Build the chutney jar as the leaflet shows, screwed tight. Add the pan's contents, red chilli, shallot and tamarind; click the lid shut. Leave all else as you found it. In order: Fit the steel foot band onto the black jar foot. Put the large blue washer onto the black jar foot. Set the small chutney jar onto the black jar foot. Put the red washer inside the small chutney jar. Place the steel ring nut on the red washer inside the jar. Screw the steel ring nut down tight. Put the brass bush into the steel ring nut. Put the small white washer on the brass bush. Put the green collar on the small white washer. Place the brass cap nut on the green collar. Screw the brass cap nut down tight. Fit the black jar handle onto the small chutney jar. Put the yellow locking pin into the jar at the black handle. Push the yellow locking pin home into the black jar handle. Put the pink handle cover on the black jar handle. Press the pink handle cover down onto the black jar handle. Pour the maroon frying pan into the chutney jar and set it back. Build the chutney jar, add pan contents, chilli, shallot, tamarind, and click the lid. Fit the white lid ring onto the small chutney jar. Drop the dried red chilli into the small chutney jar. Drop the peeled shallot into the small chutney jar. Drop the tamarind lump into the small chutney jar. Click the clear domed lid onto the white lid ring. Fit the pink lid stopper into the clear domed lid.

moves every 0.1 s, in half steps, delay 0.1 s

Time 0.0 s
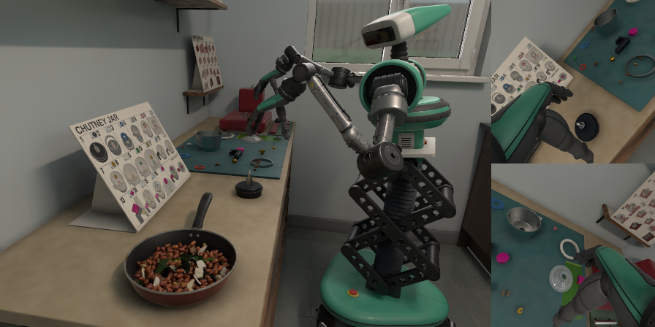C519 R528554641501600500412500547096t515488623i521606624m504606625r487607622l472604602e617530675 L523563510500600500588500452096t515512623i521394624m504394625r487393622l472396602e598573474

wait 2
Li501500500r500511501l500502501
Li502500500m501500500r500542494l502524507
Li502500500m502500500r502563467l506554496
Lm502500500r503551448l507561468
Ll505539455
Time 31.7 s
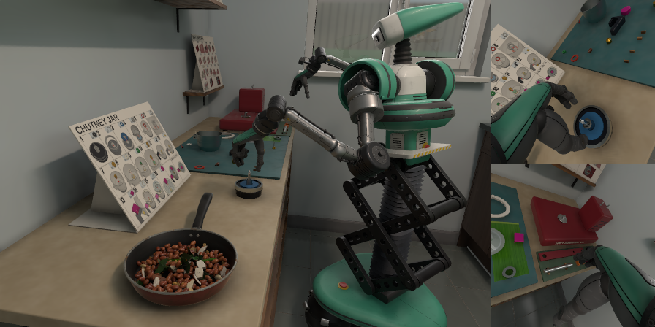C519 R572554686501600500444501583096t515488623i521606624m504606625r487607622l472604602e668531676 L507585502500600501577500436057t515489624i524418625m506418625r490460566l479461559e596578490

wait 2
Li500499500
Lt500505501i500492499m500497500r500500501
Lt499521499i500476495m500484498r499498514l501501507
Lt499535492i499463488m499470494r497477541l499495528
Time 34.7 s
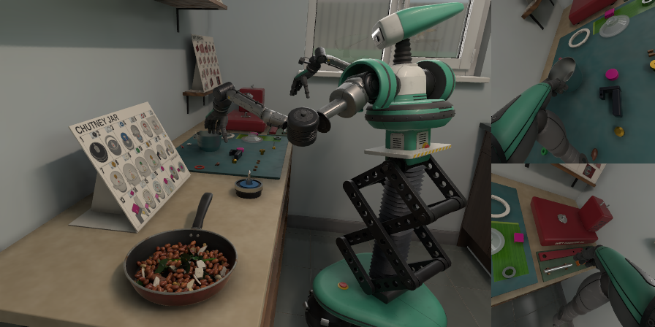C519 R572554686501600500444500583096t515488623i521606624m504606625r487607622l472604602e668531676 L479585582501600499531499405096t515529614i521378614m504378614r488377611l471380590e547556505

L484498545502508504500e471442516
L483498541502508502500e474460526
L481496542504508502500e477492538
L480500548502510502500e481532558
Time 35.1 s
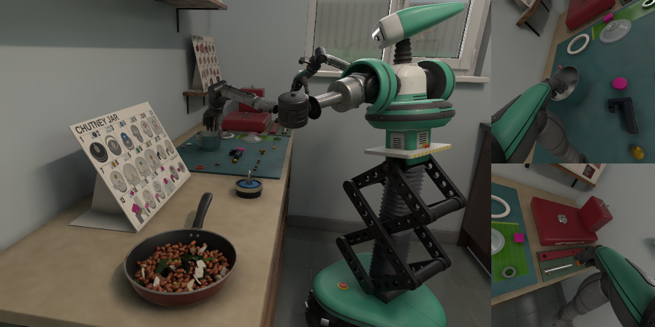C519 R572554686501600500444500583096t515488623i521606624m504606625r487607622l472604602e668530676 L475585591501600499525499403096t515529613i521378614m504377614r488377611l471380590e540544511

L479500558502512502500e482552578
L479498566502512500500e484550594
L481498564500512500500e486536597
L481496564500512502500e487514591
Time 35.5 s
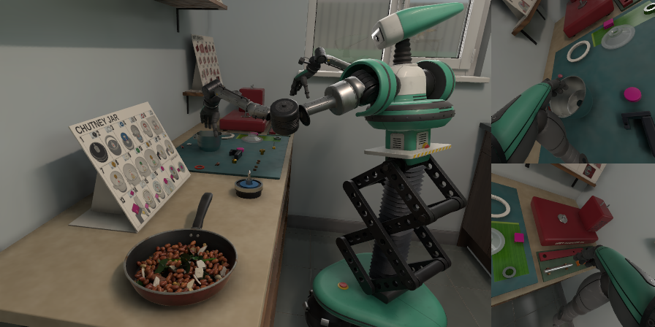C519 R572554686501600500444500583096t515488623i521606624m504606625r487607622l472604602e668531676 L470585603501600501517501401096t515529613i521378614m504377614r488377611l471380590e536553526

L483496560500512502500
L484496549500510502500
L485498539500508502500
L487498533500506502500
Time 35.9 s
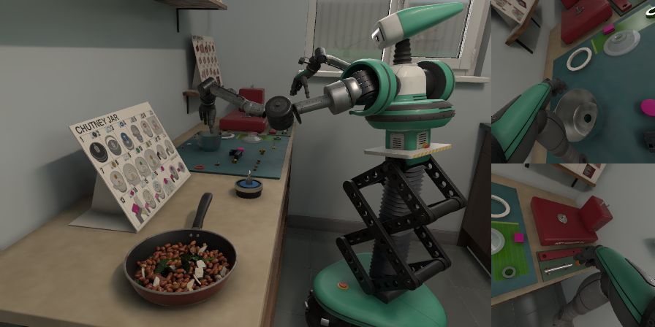C519 R572554686501600500444500583096t515488623i521606624m504606625r487607622l472604602e668531676 L467584615501600501508501400096t515529613i521378614m504377614r488377611l471380590e533553544

L490498531500506502500
L494498521
hold
hold
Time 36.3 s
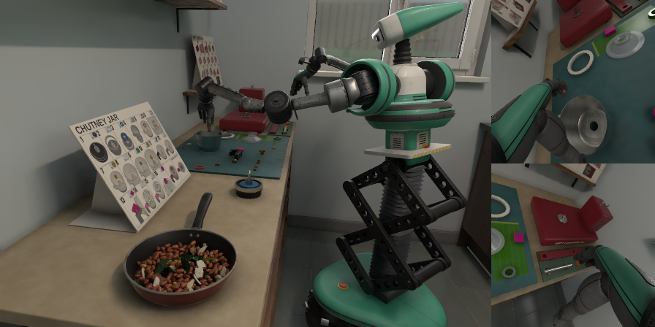C519 R572554686501600500444501583096t515488623i521606624m504606625r487607622l472604602e668531676 L465584620500600500505500400096t515529613i521378614m504377614r488377611l471380590e532549554

hold
hold
hold
L500516502500504500500
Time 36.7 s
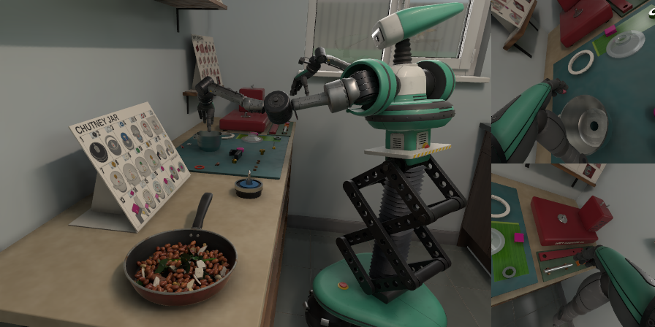C519 R572554686501600500444501583096t515488623i521606624m504606625r487607622l472604602e668531676 L465584620500600501505501400096t515529613i521378614m504377614r488377611l471380590e532549553

L500532502498508500500
L500536502
L500530500
L500528500
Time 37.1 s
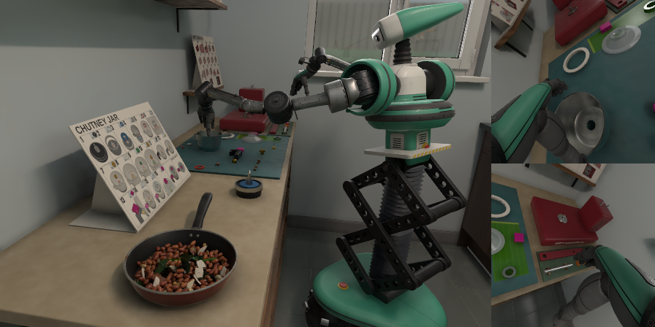C519 R572554686501600500444501583096t515488623i521606624m504606625r487607622l472604602e668531676 L465590621500600500502500400096t515529613i521378614m504377614r488377611l471380590e533550556

L500524500
L500516500
hold
hold
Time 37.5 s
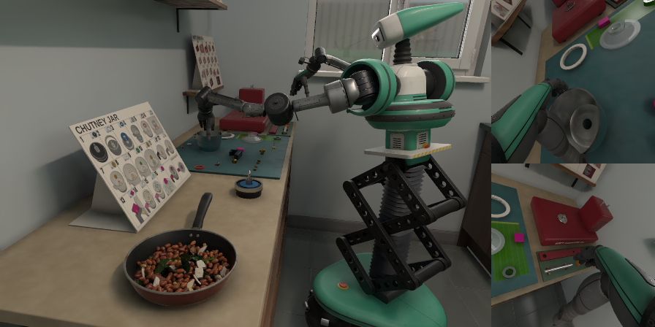C519 R572554686501600500444501583096t515488623i521606624m504606625r487607622l472604602e668531676 L464595621500600500502500400096t515529613i521378614m504377614r488377611l471380590e533551556

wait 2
Lt500497501i500503502m500502502r500502502l500502502
Lt500495503i500505504m500504504r500505504l501504504
Li500505504
Li500505504m500505504r500505504l501504503
Li500506504m500506504r500505503l500505504
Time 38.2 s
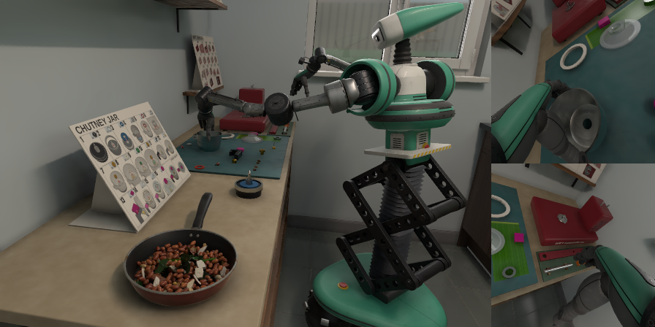C519 R572554686501600500444501583096t515488623i521606624m504606625r487607622l472604602e668531676 L464595621500600500502500400096t515525616i521382617m504381618r488381614l472384593e533551556

Lt500499501i500507504m500506504r500506503l500504504
Lt500497501i500508504m500506503r500506503l500504504
Lt500496502i500502501m500506503r500504503l500505504
Lt500496502m500506503r500504503
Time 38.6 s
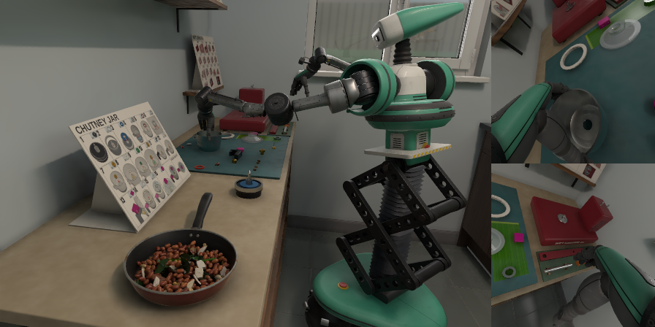C519 R572554686501600500444501583096t515488623i521606624m504606625r487607622l472604602e668531676 L464594621500600500502500400096t515523617i521388621m504388622r488387618l472389597e533551556

Lt500501499i500499499m500505502r500504503l500506504
Lm500505501r500506502l500506504
Lm500505500r500506501
Lm500501500r500506500l500503502
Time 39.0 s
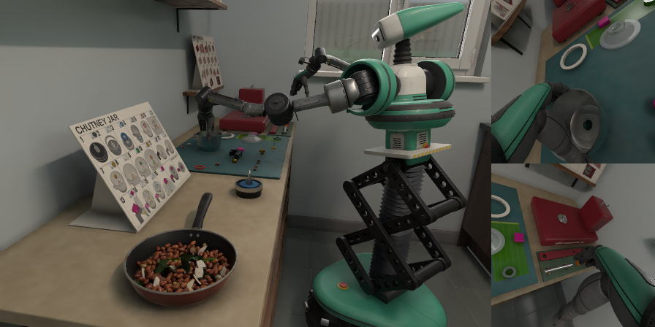C519 R572554686501600500444501583096t515488623i521606624m504606625r487607622l472604602e668531676 L464595621500600500502500400096t515522617i521388621m504394625r488393622l472396603e533551556

Lt500489504i500507502m500504501r500502500l500499500
Lt500476507i500514504m500507501
Lt501466507i499519505m500512501
Lt500471505m500514501
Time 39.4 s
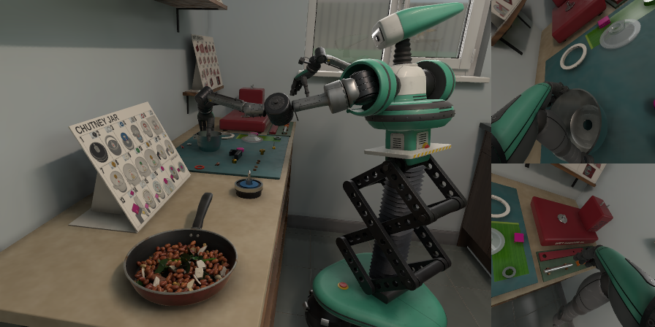C519 R572554686501600500444501583096t515488623i521606624m504606625r487607622l472604602e668531676 L464595621500600500502500400096t515517620i521391621m504395625r488397622l472398604e533551556

Lt500474504i499519505m500516501r500501500
Lt499475504r500506501
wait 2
L502488500
L500474500
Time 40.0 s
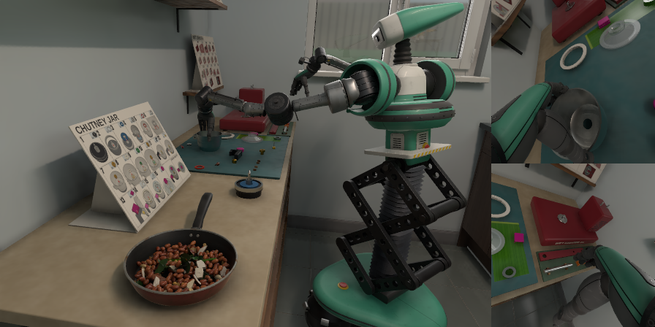C519 R572554686501600500444501583096t515488623i521606624m504606625r487607622l472604602e668531676 L464594621500600499502499400096t516514621i521391621m504394625r487398622l472397603e533551556

L500454500
L500440500t497475504r501504501
L500428498
L502426498
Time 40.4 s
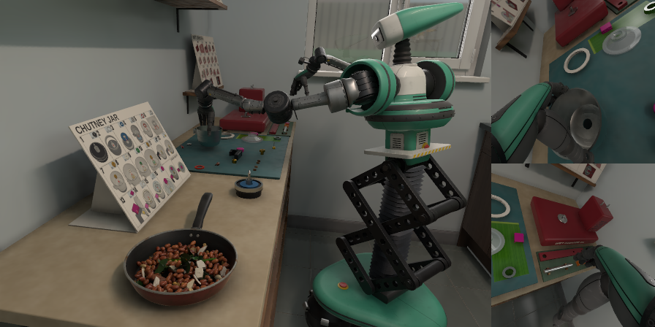C519 R572554686501600500444501583096t515488623i521606624m504606625r487607622l472604602e668531676 L464586621500600500502500400096t516515621i521391621m504394625r488398622l472397603e533549556

L502438500
L500454500
L500474500t497476504m501516501r500505501
hold
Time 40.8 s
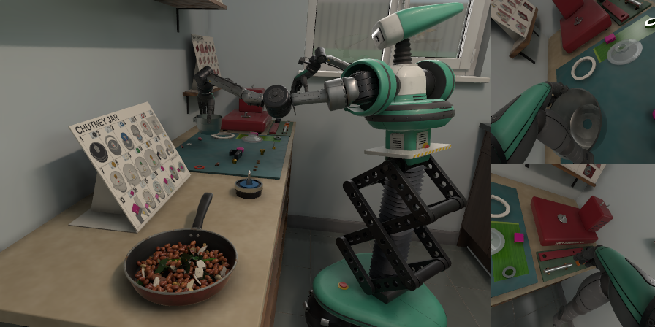C519 R572554686501600500444501583096t515488623i521606624m504606625r487607622l472604602e668531676 L464574621500600500502500400096t516515621i521391621m504394625r488398622l472397603e532544557

hold
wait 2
L500494502502498500500
L500486506502496500500t497477504i499520505r501505501
L503478510500492500500
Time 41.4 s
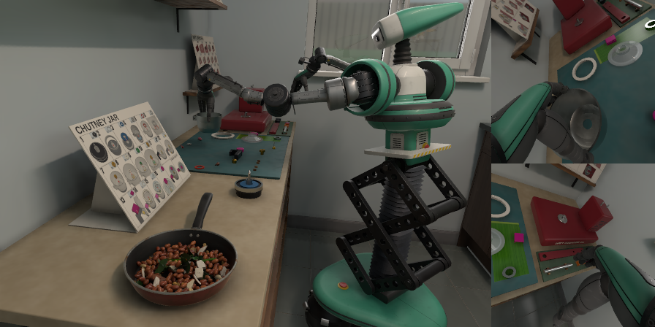C519 R572554686501600500444501583096t515488623i521606624m504606625r487607622l472604602e668531676 L464573621500600500502500400096t515515621i521391622m504394625r487398622l472397603e531543557

L503472514500488500500e503500510
L501466516500484500500e503502516
L501458516500480500500e504500520
L499452516500476500500t497478503m501516501e504498520
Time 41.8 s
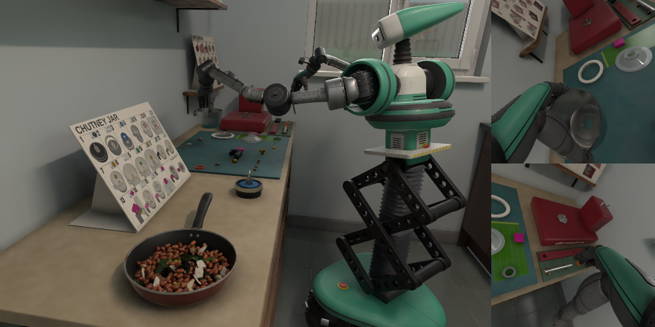C519 R572554686501600500444500583096t515488623i521606624m504606625r487607622l472604602e668531676 L465567624500600500510500401096t515515621i521391622m504395625r488398622l472397603e532543559

L499444516500472500500e506496524
L497442512498468500500e508494527
L495436508500464502500e506492530
L492434503500458502500e508490529
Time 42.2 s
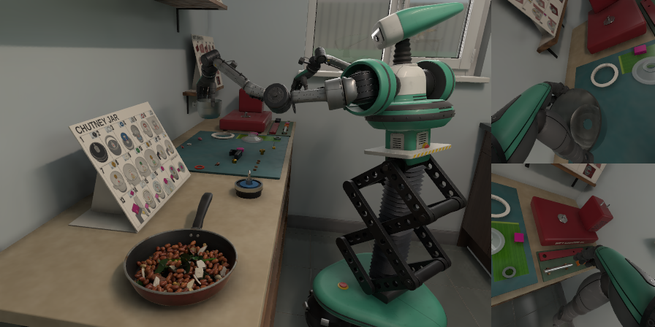C519 R572554686501600500444501583096t515488623i521606624m504606625r487607622l472604602e668531676 L464557626501600500531500405096t515515621i522391622m504394625r488398622l472397603e533542564

L492432495500452500500e509488531
L489434487500448500500e509484533
L486436477498442500500e510484529
L483440467498438500500e513482531
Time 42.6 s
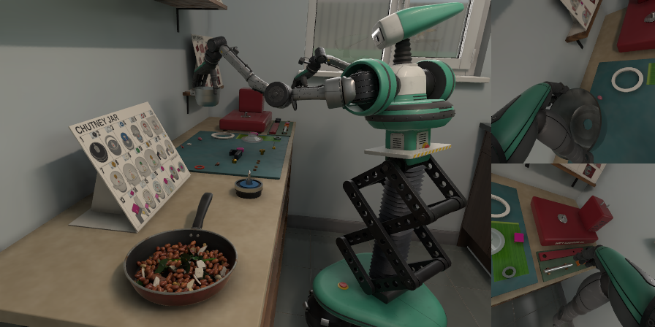C519 R572554686501600500444501583096t515488623i521606624m504606625r487607622l472604602e668531676 L462543626501600501561500421096t515514621i522391622m504395625r488398622l472397603e534540570

L482448457498432500500e512484529
L480458447500426500500e510486525
L477470434498422502500e508488521
L473480418498420502500e505488518
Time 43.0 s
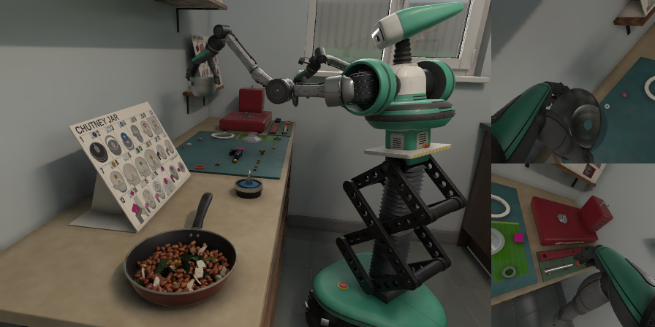C519 R572554686501600500444501583096t515488623i521606624m504606625r487607622l472604602e668531676 L458533617502600501592499460096t515514621i522392622m504395625r488398622l472397603e536536576

L470486400498418500500e505484510
L468494382498418500500t497480504i498521505m501517502r500506501e500484504
L471500368498418500500e498484498
L480508357498420500500e493488493
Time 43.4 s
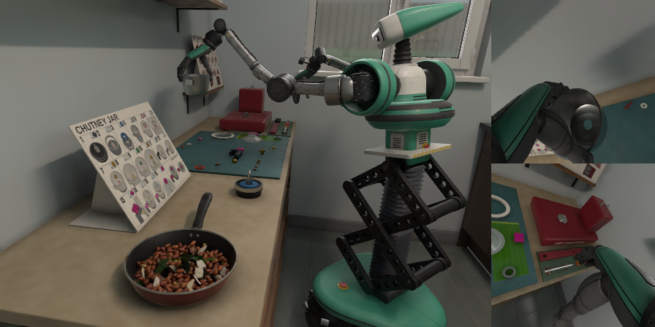C519 R572554686501600500444501583096t515488623i521606624m504606625r487607622l472604602e668531676 L451530596501600503598499519096t515515620i522392622m504395626r488399622l472397603e537534578

L492512350496420500500t498478504i498518504m501515501r501504501e495494490
L506520347496420500500e497500492
L522530350496422500500e498508496
L536540353498424498500e500514498
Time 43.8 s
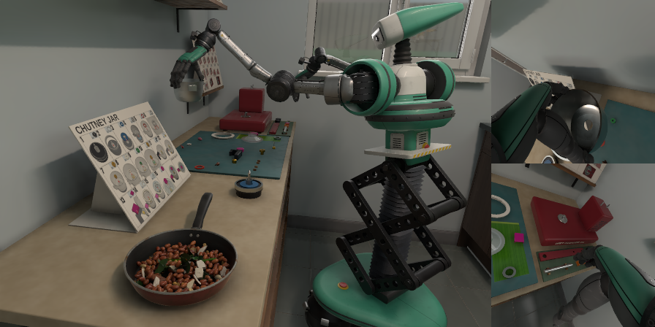C519 R572554686501600500444501583096t515488623i521606624m504606625r487607622l472604602e668531676 L449533565500600503571498571096t515516620i521393622m504396626r488399623l472397603e536533577

L551548357498424498500e502518504
L567554364498424498500e507520509
L582556373496426498500e509520515
L593558384496430498500e512516519
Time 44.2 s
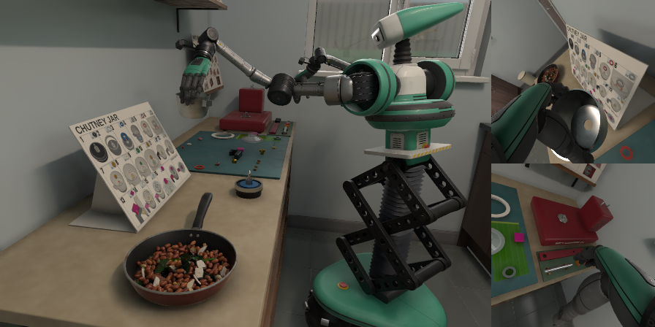C519 R572554686501600500444501583096t515488623i521606624m504606625r487607622l472604602e668531676 L460544535499600503522497598096t515516620i521393622m504396626r488399623l472397603e537536578

L598554400498438498500e514510521
L600548418498446498500e512500521
L595540434498454496500e512496521
L586534449498462496500e512494519
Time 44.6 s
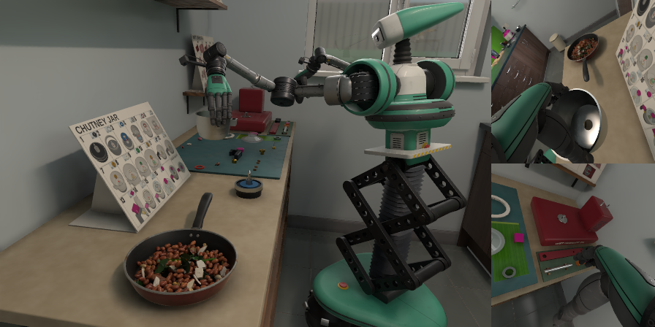C519 R572554686501600500444500583096t515488623i521606624m504606625r487607622l472604602e668530676 L480556514498600502475498597096t515516620i521393622m504396626r488399623l472397603e540538582

L577526460498468498500t499478504i498519504e509490517
L569518466498472500500e509486515
L560514473500478498500e507486511
L549510480500484498500e505486510
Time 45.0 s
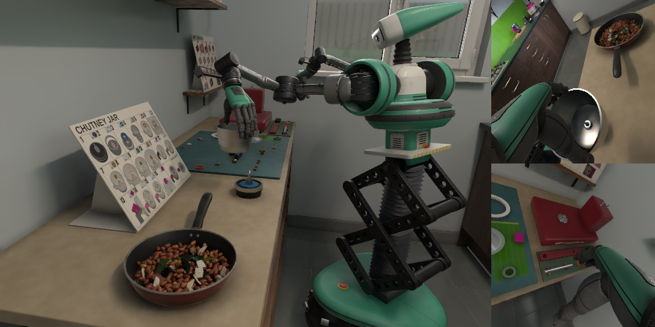C519 R572554686501600500444501583096t515488623i521606624m504606625r487607622l472604602e668531676 L497562505499600501452499587096t515516620i521393622m504396626r488399623l472397603e542536587

L537508485500488500500e505490508
L527504492500492500500e502492506
L516500495498494498500e502494504
L508500497
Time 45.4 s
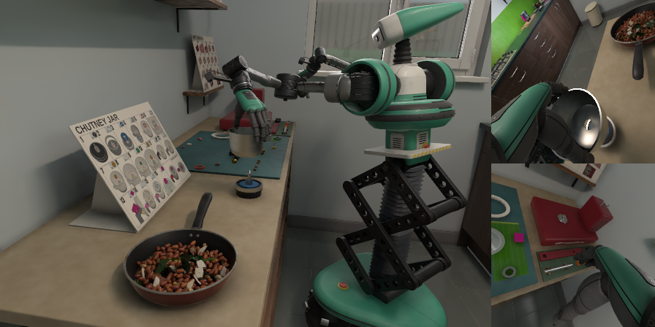C519 R572554686501600500444500583096t515488623i521606624m504606625r487607622l472604602e668530676 L506564502499600501443499582096t516516620i521393622m504396626r488399623l472397603e543534588

L502496500500500500500
L500498500
hold
L500500500
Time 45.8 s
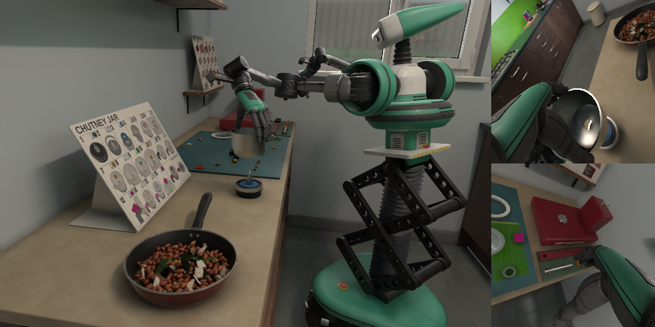C519 R572554686501600500444501583096t515488623i521606624m504606625r487607622l472604602e668531676 L506564501500600500442500582096t516516620i521393622m504396626r488399623l472397603e544533589

L500516500
L500536500
L500546500
L500542500
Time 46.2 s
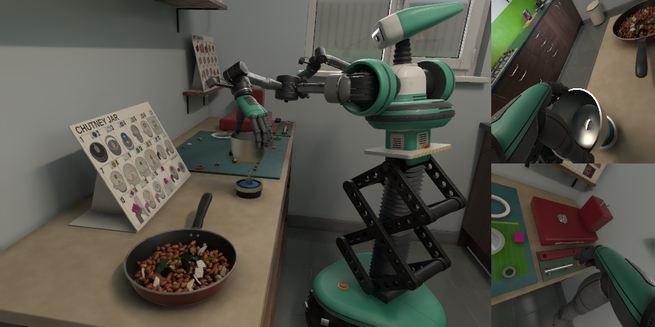C519 R572554686501600500444501583096t515488623i521606624m504606625r487607622l472604602e668531676 L506570501500600500442500582096t516516620i521393622m504396626r488399623l472397603e544536589

L500524500
hold
L502498500
hold
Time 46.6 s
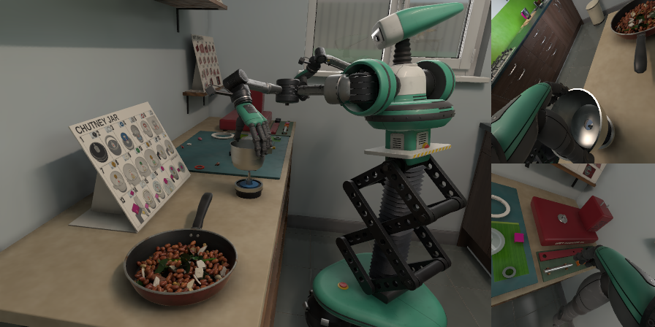C519 R572554686501600500444501583096t515488623i521606624m504606625r487607622l472604602e668531676 L506574501500600500442500582096t516516620i521393622m504396626r488399623l472397603e544538589

Lt497478504i499519504m500515501
L500498500
L500500500
L502504500
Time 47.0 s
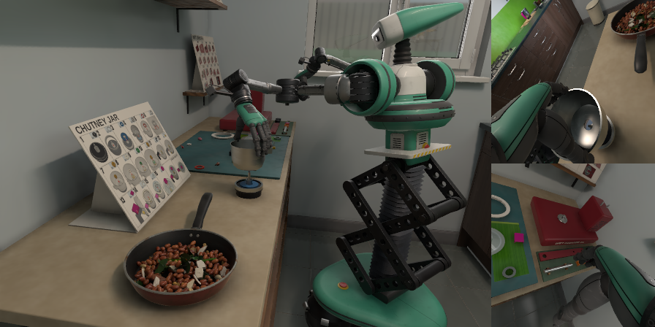C519 R572554686501600500444501583096t515488623i521606624m504606625r487607622l472604602e668531676 L506574501500600500442500582096t516516620i521393622m504396626r488399623l472397603e545538589

L502506502502500498500
L502508502
L504508500
L504510500
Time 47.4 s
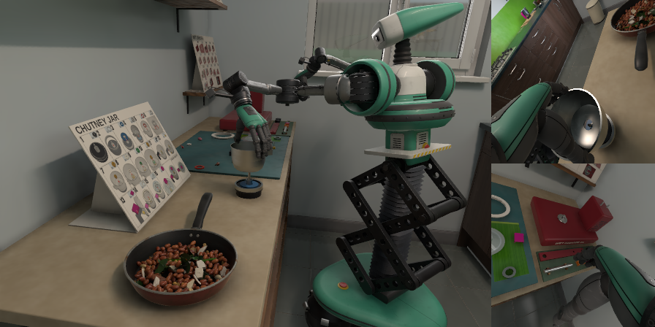C519 R572554686501600500444501583096t515488623i521606624m504606625r487607622l472604602e668531676 L507576502501600501442500582096t516516620i521393622m504396626r488399623l472397603e545539589

L502510502
L502508502
L500508500500500498500
L500508500
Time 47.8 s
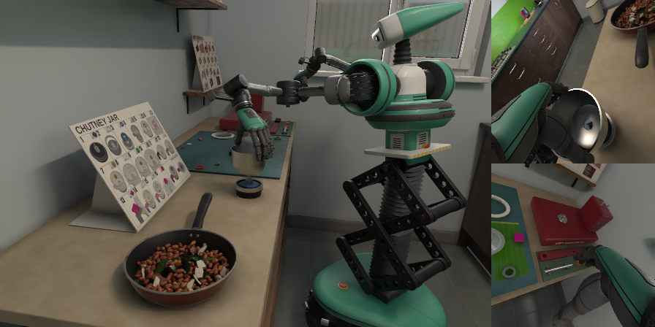C519 R572554686501600500444501583096t515488623i521606624m504606625r487607622l472604602e668531676 L507578502501600501442500582096t516516620i521393622m504396626r488399623l472397603e545540589

L500510500
L502510500
L502508500
L500508500e500496500
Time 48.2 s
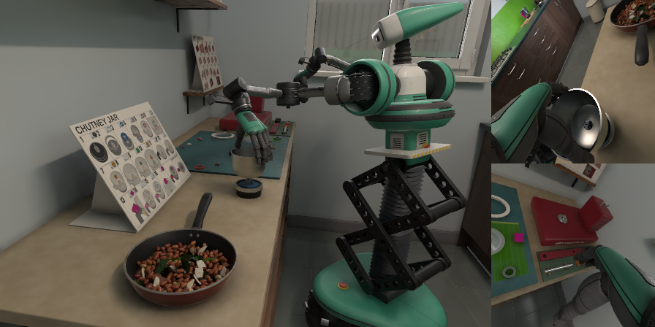C519 R572554686501600500444501583096t515488623i521606624m504606625r487607622l472604602e668531676 L507581502502600501442500582096t516516620i521393622m504396626r488399623l472397603e545541589

L500510500t496478504m501515501r501505501
L500510500
L502508500
L500508500
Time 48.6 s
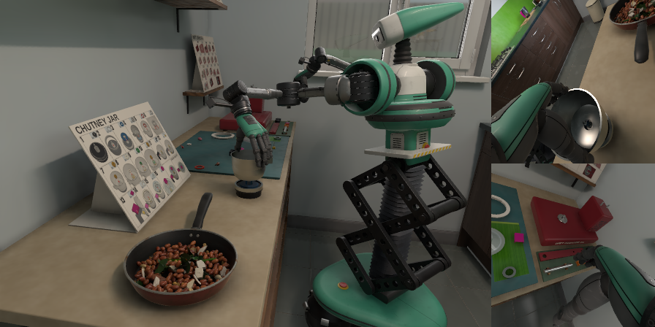C519 R572554686501600500444501583096t515488623i521606624m504606625r487607622l472604602e668531676 L507583502502600501442500582096t515516620i521393622m504396626r488399623l472397603e545542589

L500510500
L500510500
L500508500
L500508500
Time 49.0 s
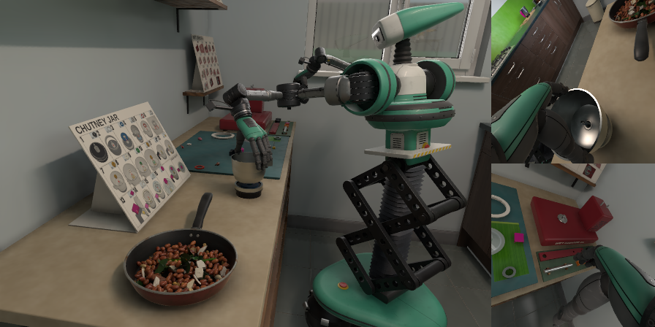C519 R572554686501600500444501583096t515488623i521606624m504606625r487607622l472604602e668531676 L507586502502600501442500582096t515516620i521393622m504396626r488399623l472397603e546543589

L500506500
L500504500
L500504500
L500504500
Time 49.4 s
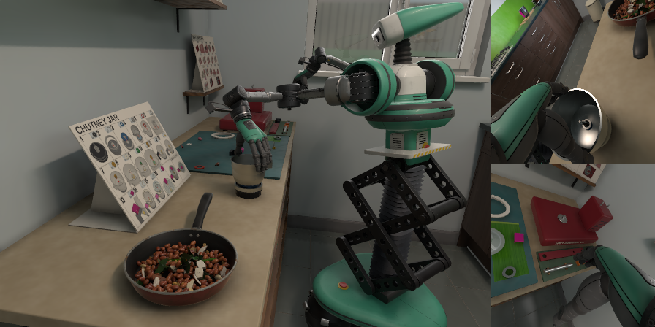C519 R572554686501600500444501583096t515488623i521606624m504606625r487607622l472604602e668531676 L507587502502600501442500582096t515516620i521393622m504396626r488399623l472397603e546543589

L500504500502500502500
L502502500
L502500500
hold
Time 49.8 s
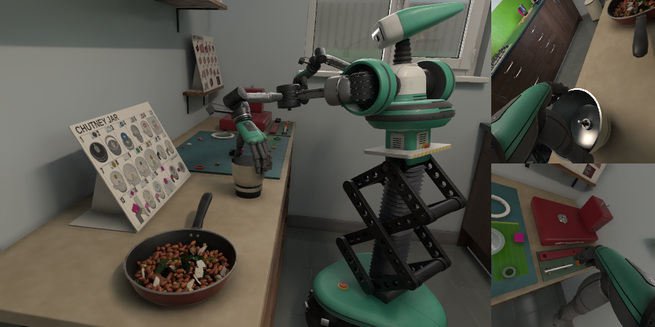C519 R572554686501600500444501583096t515488623i521606624m504606625r487607622l472604602e668531676 L507588502501600502442499582096t515516620i521393622m504396626r488399623l472397603e546544589

hold
L500500500t498488503i500510503m500508501r500503501
Lt500499500i500501500m500501500r500501500
Lt500501500i500499500m500499500r500499500l500499499
Lt500502499i500500499m500499499r500498500l500498499
Lt500502499i500499499m500498499r500498500l500497498
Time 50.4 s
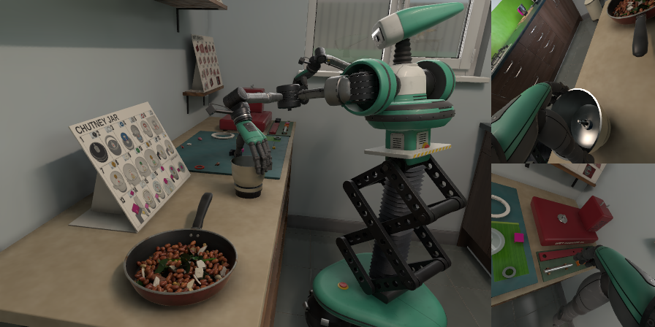C519 R572554686501600500444501583096t515488623i521606624m504606625r487607622l472604602e668531676 L507588502501600502442499582096t515518620i521391621m504394626r488399623l472397603e546544589

Lt499502498i500498498m500498498r500497499l500497498
Lt499506496i500490494m500488492r500488494l500490492
Lt500508495i500489494m500486491r500483491
Lt500506497
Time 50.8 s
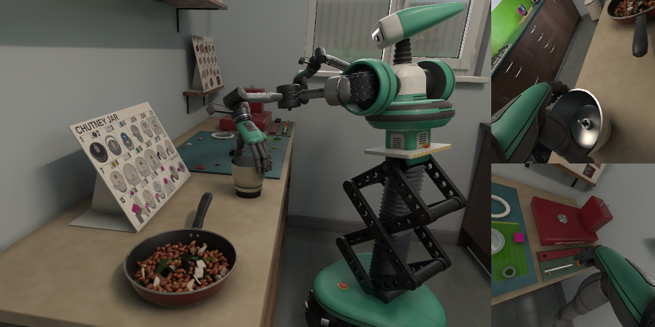C519 R572554686501600500444501583096t515488623i521606624m504606625r487607622l472604602e668531676 L507588502501600502442499582096t515522618i522388619m504390623r488393621l473395602e546544589

Lt500503498r500492494
Lr500496497l500496497
Lm500499499
Ll499496497
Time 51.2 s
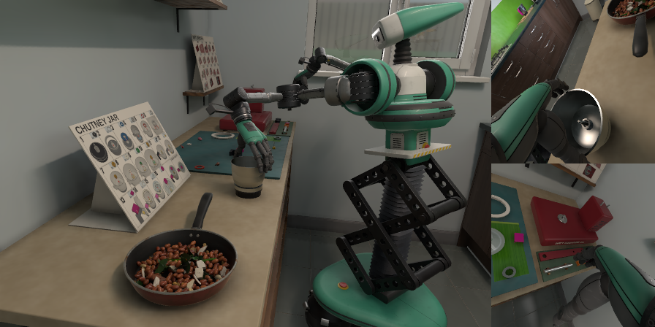C519 R572554686501600500444501583096t515488623i521606624m504606625r487607622l472604602e668531676 L507588502501600502442499582096t515528614i522379614m504379616r488379612l473387596e546544589

Ll499496496
hold
hold
L500490500l500499499
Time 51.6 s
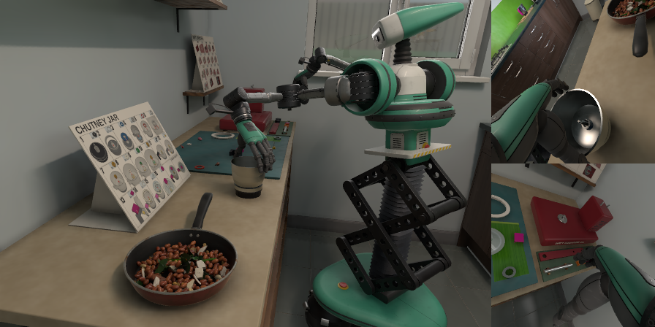C519 R572554686501600500444501583096t515488623i521606624m504606625r487607622l472604602e668531676 L507588502501600502442499582096t515528614i522379614m504378615r488378612l472383592e546544589

L500472500
L502456500
L502448500
L502456498e496478500
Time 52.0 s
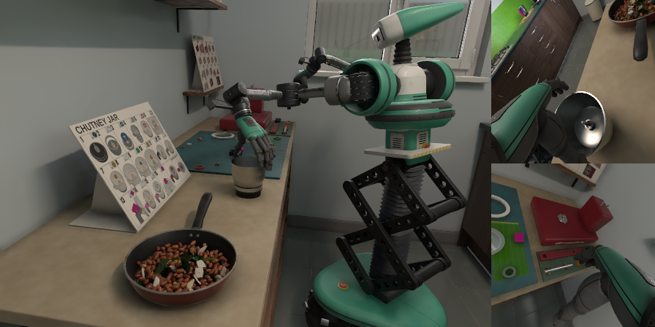C519 R572554686501600500444501583096t515488623i521606624m504606625r487607622l472604602e668531676 L507583502501600502442499582096t515528614i522379614m504378615r488378612l471382591e545542589

L500476498e496486498
Le498496500
L500500500
hold
